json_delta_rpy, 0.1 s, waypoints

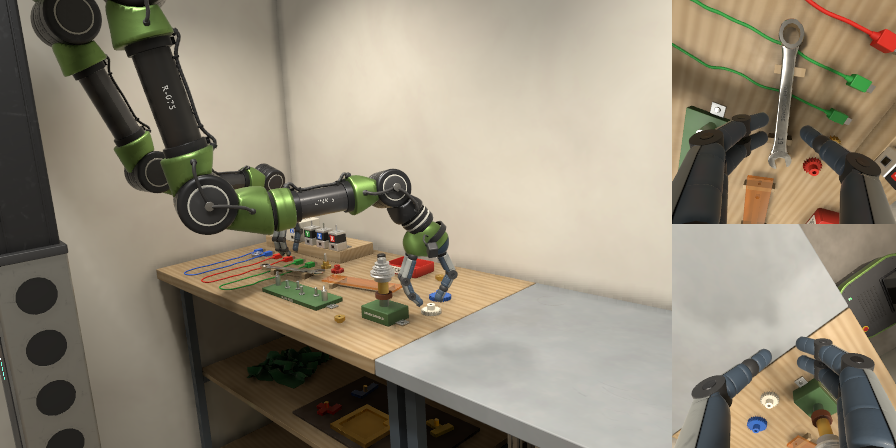R 534 -384 109, 0 0 -100, -85 52 0, 26, tips 0 -22 145, 12 21 147, -12 21 147. L 626 272 84, 0 0 -100, 93 36 0, 34, tips 0 26 146, 12 -25 147, -12 -25 147. Base. Camera -254 -1150 498, 58 79 -20, 79 -61 -8

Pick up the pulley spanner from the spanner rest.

{"right": {"position": {"x": 0.3, "y": -0.2, "z": -0.2}, "rotation": {"roll": 0.3, "pitch": 0.1, "yaw": -0.1}, "thumb": {"thumb_x": 0.0, "thumb_y": -0.3, "thumb_z": 0.1}, "index": {"index_x": 0.0, "index_y": -0.1, "index_z": 0.1}, "middle": {"middle_x": 0.0, "middle_y": -0.1, "middle_z": 0.1}}, "left": {"position": {"x": -1.3, "y": 1.1, "z": -53.5}, "rotation": {"roll": 0.0, "pitch": 0.2, "yaw": 0.3}, "thumb": {"thumb_x": 0.0, "thumb_y": 0.8, "thumb_z": 0.4}, "index": {"index_x": 0.0, "index_y": 0.3, "index_z": 0.0}, "middle": {"middle_x": 0.0, "middle_y": 0.3, "middle_z": 0.0}}, "base": {"forward": 0.1, "left": -0.1, "turn_left": 0.0}}
